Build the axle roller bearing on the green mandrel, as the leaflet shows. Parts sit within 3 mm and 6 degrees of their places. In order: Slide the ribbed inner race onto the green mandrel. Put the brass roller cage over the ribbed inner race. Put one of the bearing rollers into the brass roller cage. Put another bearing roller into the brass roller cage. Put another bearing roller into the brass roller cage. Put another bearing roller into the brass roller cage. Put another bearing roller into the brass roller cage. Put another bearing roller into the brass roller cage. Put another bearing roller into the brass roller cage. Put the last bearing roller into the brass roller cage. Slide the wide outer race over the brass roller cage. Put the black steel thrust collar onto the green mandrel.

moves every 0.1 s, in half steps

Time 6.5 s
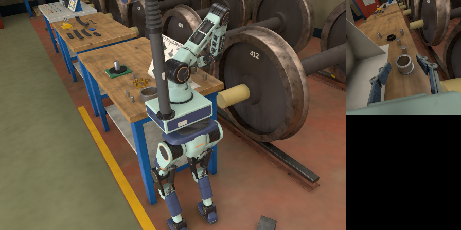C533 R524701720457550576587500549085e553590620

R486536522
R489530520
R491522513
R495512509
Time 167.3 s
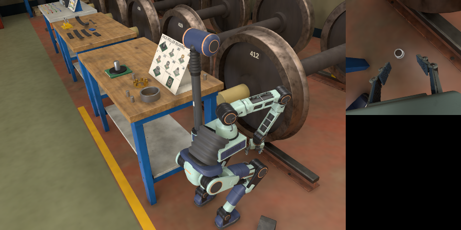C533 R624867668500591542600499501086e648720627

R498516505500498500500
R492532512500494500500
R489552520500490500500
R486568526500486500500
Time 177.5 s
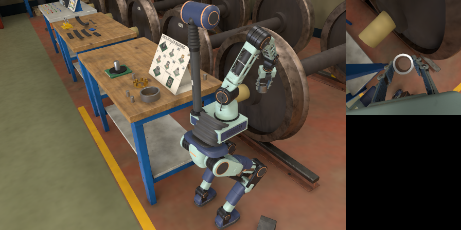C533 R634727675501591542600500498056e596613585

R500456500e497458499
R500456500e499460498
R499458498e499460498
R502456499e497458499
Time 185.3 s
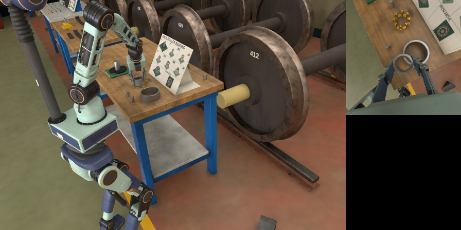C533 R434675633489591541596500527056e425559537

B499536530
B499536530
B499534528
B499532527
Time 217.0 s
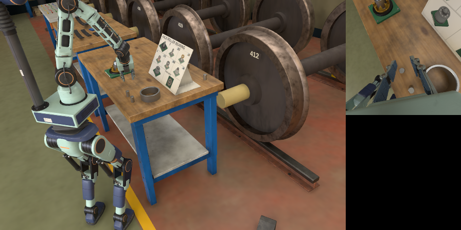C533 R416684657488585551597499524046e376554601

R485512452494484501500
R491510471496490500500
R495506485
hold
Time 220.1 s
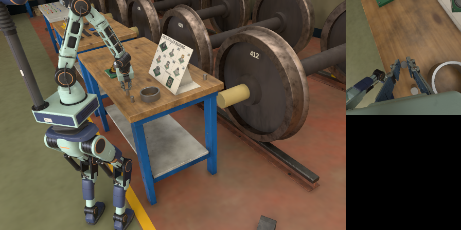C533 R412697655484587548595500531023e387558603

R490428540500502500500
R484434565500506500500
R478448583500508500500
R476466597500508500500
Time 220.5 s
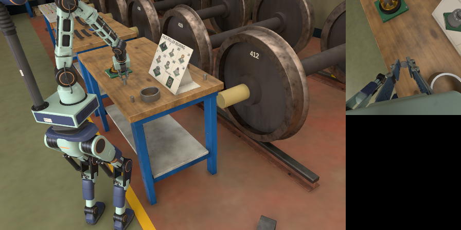C533 R409685665486587548596500528023e373553604

R475478599503508501500
R475484599503510501500
R475486599502510499500
R473486600502510499500
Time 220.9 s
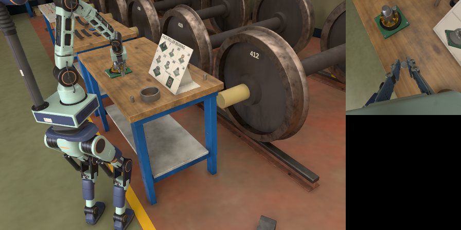C533 R403680687489587548598500522023e372554610

R474486602503510501500
R476486601501510502500
R476486601500510500500
R473486600502510499500
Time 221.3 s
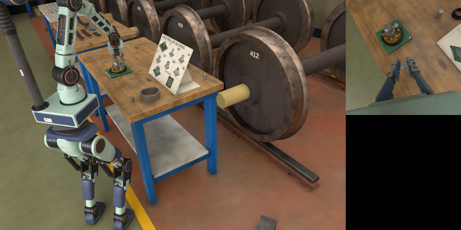C533 R397678710492587549599501515023e371557620

R473486600502510499500
R476486601502510499500
R476486601502510499500
R475488599502510499500
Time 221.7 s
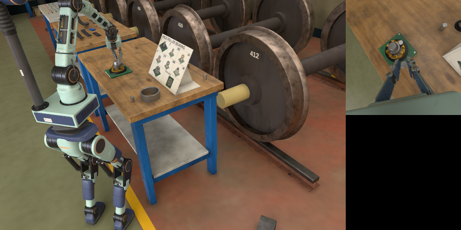C533 R390675735496587549600500507023e367562634

R477490599502510499500
R477494599502508499500
R478500591503508501500
R483510574503508501500
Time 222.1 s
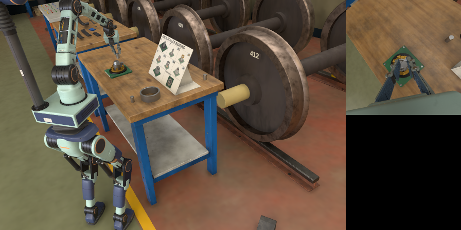C533 R385673756499587549600500501023e361570648

R487518554502506499500
R492528535
R496534520502502499500
R500530509
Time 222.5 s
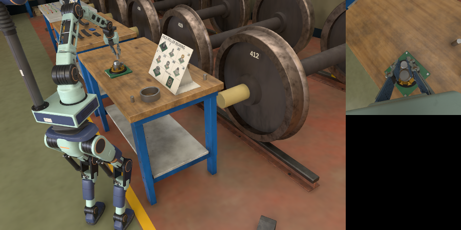C533 R382680765501587550600500498023e359577656

R499518503
hold
hold
R502498499
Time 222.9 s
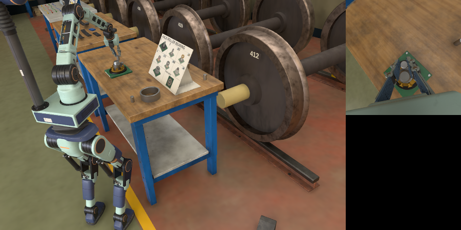C533 R382682765501587550600500498023e359578657

hold
hold
hold
R500502500
R501506502
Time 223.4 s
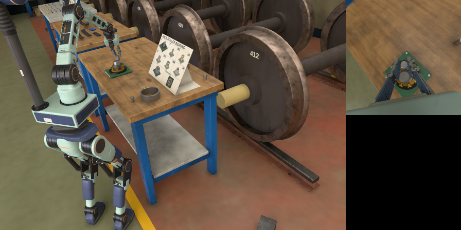C533 R382682765501587550600500498023e359578657

R501510502502500499500
R500510500
R499510498
R500510500
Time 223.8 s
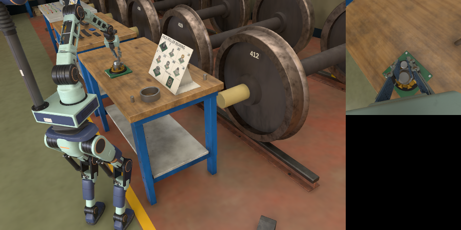C533 R383685766502586551600499498023e360579657

R500512500
R500512500
R499510498
R499510498
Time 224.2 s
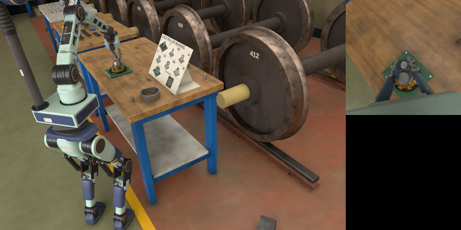C533 R383687766502586551600499498023e360580658

R500510500
R500510500
R500510500
R500510500
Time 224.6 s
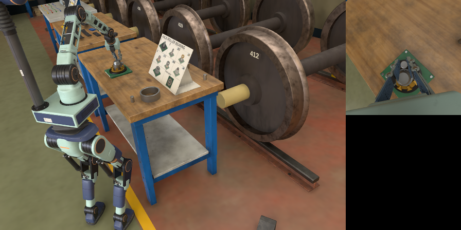C533 R383690766502586551600499498023e360581659

R500510500
R502510499
R502512499
R500512500
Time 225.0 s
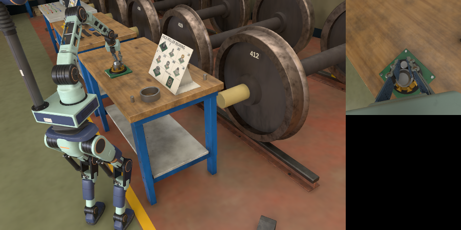C533 R383693766502586550600500498023e361582660

R500510500
R500508500
R500508500
R500506500
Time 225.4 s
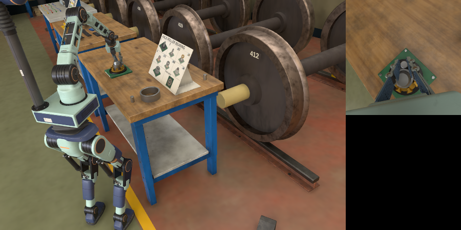C533 R383695766502586551600500498023e361583661

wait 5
R502502499
hold
hold
R500502500500500500510
R500502500500500500507
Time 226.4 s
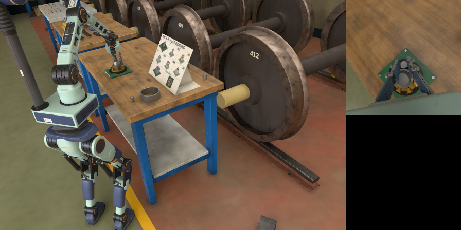C533 R383695766501586551600500498023e362583661

hold
hold
R500490500
R500472500e499488489
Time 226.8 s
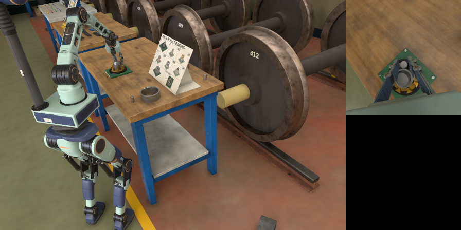C533 R383694766502586551600500498030e362583661

R501452493e499476478
R506436480
R512440455498498501516
R520456425498496501500
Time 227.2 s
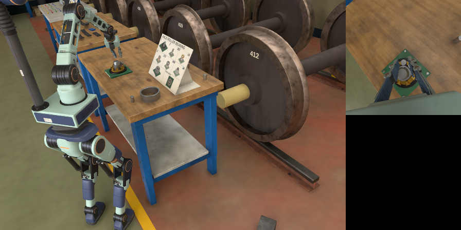C533 R384684762501586551600500498030e362575653

R527476406500494500500
R530492398500494500500
R530502398498494501500
R529506396498494501500
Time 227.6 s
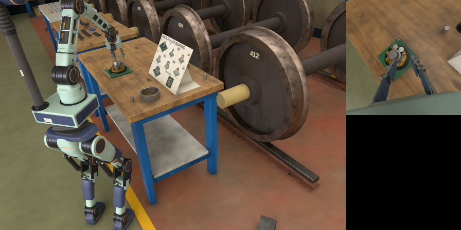C533 R391679739499586551600500502046e368565638

R529506396498492501500
R529508394498492501500
R530508398498494501500
R529510396498494501500e525482434
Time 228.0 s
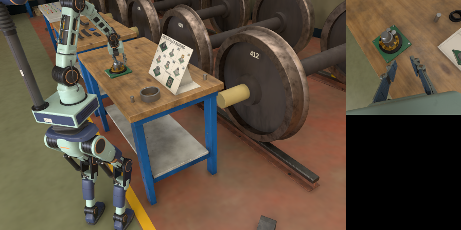C533 R397681716497586551600499507046e374559623

R529508396498494501500
R530508398498494501500
R528508399498494501500
R528508399498494501500
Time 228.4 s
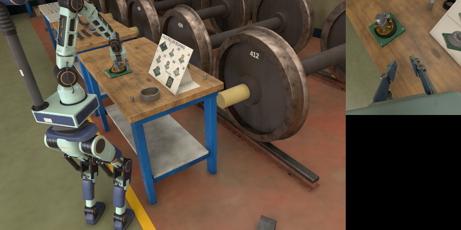C533 R404682694495586550599499511046e377556609

R529508396498494501500
R529508396498494501500
R528510399498494501500
R529510396498494501500
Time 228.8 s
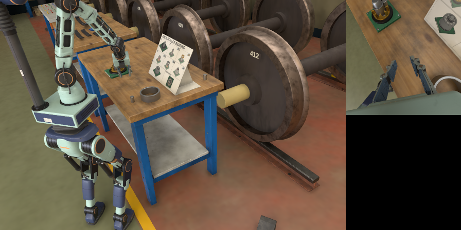C533 R411684671492586550599500516046e375554601

R529508396498494501500
R532508397498494501500
R530508398498494501500
R530508398498494501500
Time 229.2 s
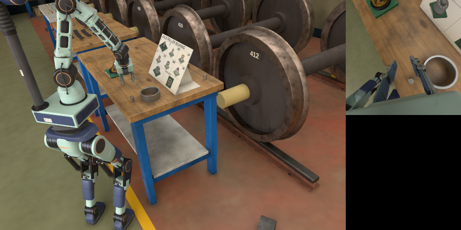C533 R417685649490586550598500520046e376554595

R527508406497494499500e518504472
R521506426
R516504449498498501500
R510504469498498501500
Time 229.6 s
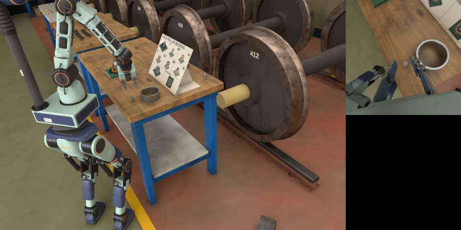C533 R422686633489586549597499523046e379554590

R505502487
R502502495
hold
hold
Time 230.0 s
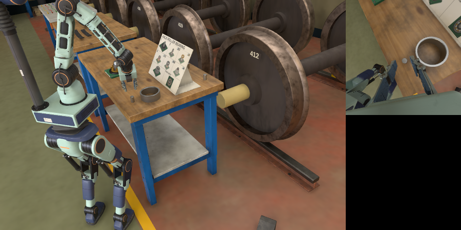C533 R423687630488586549597500523046e380555590

hold
hold
R500514504
R498530510
R496544515
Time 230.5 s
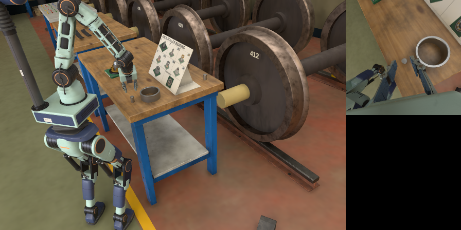C533 R423690631488586549597500523046e383556590

R497548517
R496546515
R497540512
R498526510
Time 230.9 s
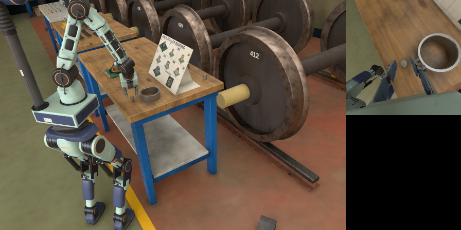C533 R422699634488586549597500524046e393560590

R498514505
R499506503
hold
hold
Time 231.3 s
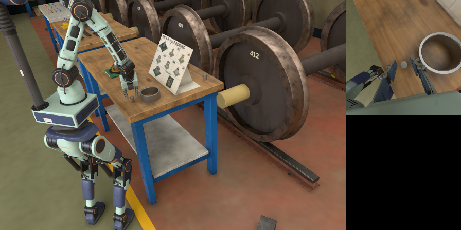C533 R421702635488587549597500523046e395561590

R500500500500500500460
R500500500500500500460
R500500500500500500460
R500500500500500500462
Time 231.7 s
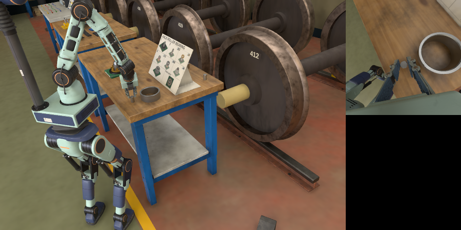C533 R421702635488587549597500523023e395561590

hold
hold
hold
hold
R500482500
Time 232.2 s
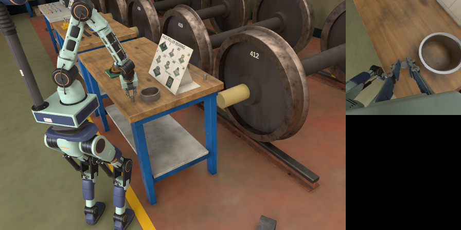C533 R421702635488586549597500523023e395561590

R499460503
R491440519500496500500
R485428540500494500500
R478436563500492500500
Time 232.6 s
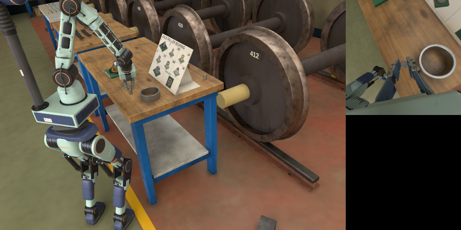C533 R419688641487587548597500526023e382555593

R471452581500490500500
R467468592501490502500
R465480597501490502500
R467486596502488499500
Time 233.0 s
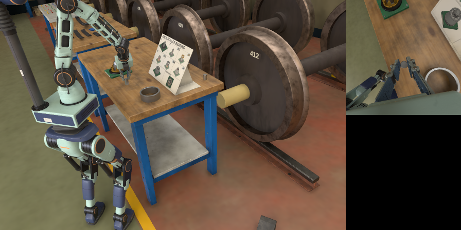C533 R413682659484587546595500533023e375553598

R465488597502488499500
R467490596503490501500
R465490597503490501500e521510526
R465490597502488499500
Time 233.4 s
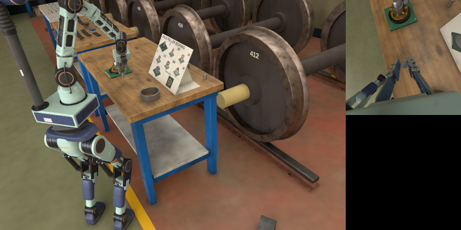C533 R404680683479587545591500542023e378555605

R467488596502488499500
R466488599503488501500
R468488598503490501500
R465488597502490499500
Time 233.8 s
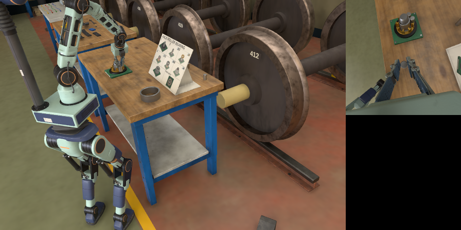C533 R396677705475587543587501550023e382559614

R465488597502490499500
R465488597502490499500
R468490598503488501500
R468490598503488501500
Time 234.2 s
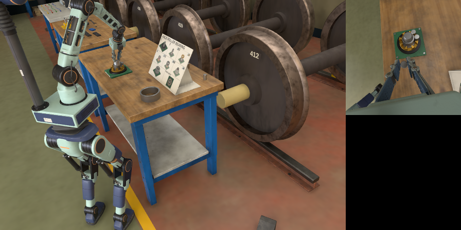C533 R388675727471587540582501558023e384564628

R467488596502490499500
R465488597502490499500
R465490600502490499500
R470498593502490499500
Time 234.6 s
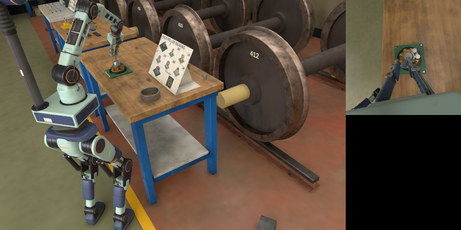C533 R380673748468587537577501564023e383573643

R469502587503490501500e502556563
R473512572503492501500e503554554
R481520555e501544541
R490528535502498499500e501534530
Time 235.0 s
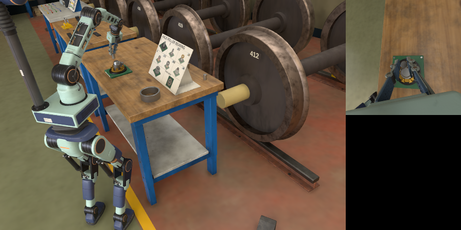C533 R375677763466587536573501568023e383585655

R494532520502498499500
R498528510
R499518503
hold
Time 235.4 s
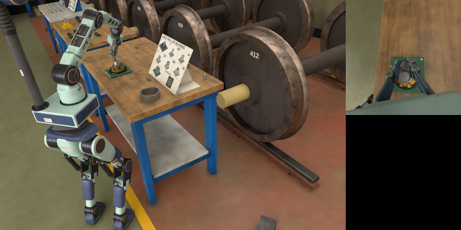C533 R375683765466587536573500569023e383589659

R499502498
hold
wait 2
R500500500
R498504501
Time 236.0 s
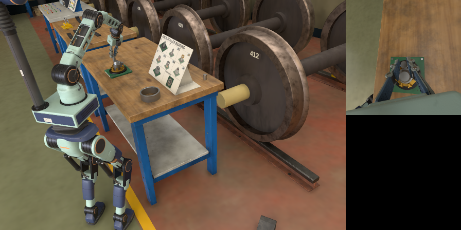C533 R374683765466587536573500569023e383589659

R498510501
R500512500502500499500
R500510500
R500508500
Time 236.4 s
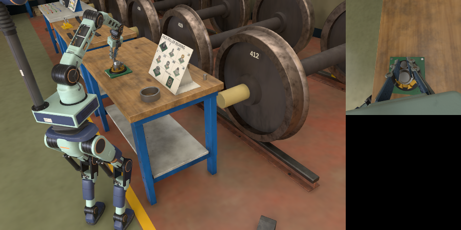C533 R374685765466587537573499569023e384590659

R500510500
R500512500
R500510500
R500510500
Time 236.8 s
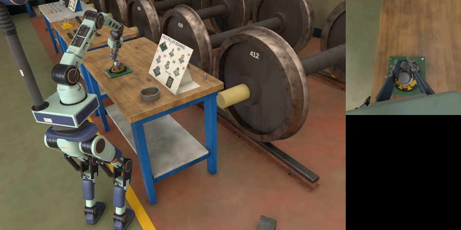C533 R374687765466587537573499569023e384591659

R500510500
R500510500
R502510499
R501510497
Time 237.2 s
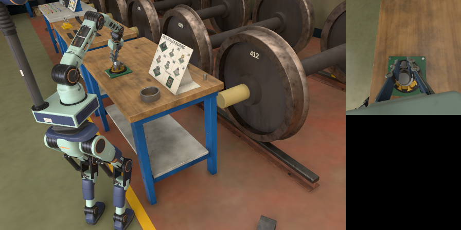C533 R374690765466587537573499569023e384592660

R499510498
R500510500
R500512500
R500512500
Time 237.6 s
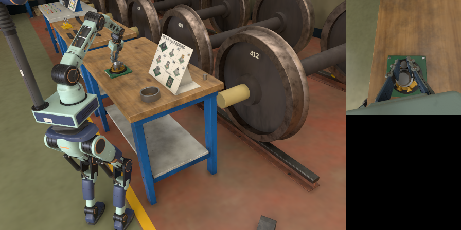C533 R374693765466587537573499569023e385593661

R500510500
R500508500
R499508498
R499506498
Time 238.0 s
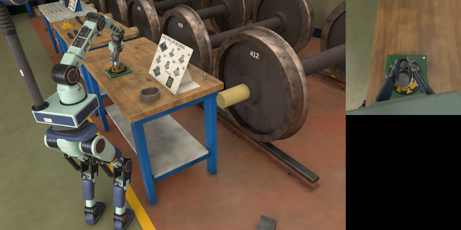C533 R374695765466587537573499569023e385594661

hold
hold
R500500500498500501510
R500500500500500500507
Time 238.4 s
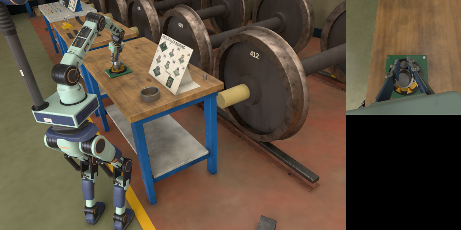C533 R374695765466587537573499569025e385594661

hold
hold
R500496500
R500486500
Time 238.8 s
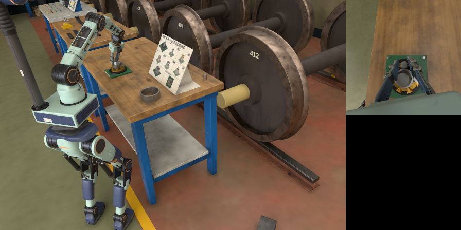C533 R374695765466587537573499569030e385594661

R500472500
R500456500
R500448500
R500454500
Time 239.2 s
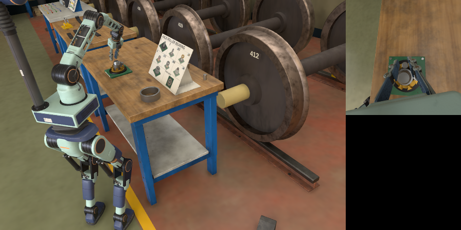C533 R374686765466586537573499569030e384590659

R500466500
R500480500
R500488500
hold
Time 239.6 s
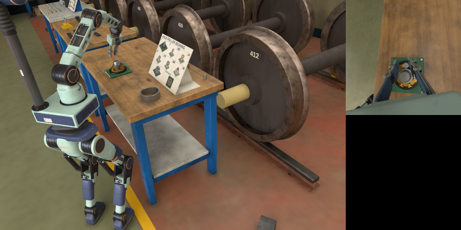C533 R374681765466587537573499569030e382588658

hold
hold
B496498502
B487491510
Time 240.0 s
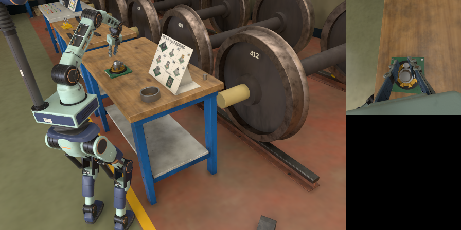C533 R373681764466587537572499569030e382588657

B475483521
B465476530
B458471535
B457470536
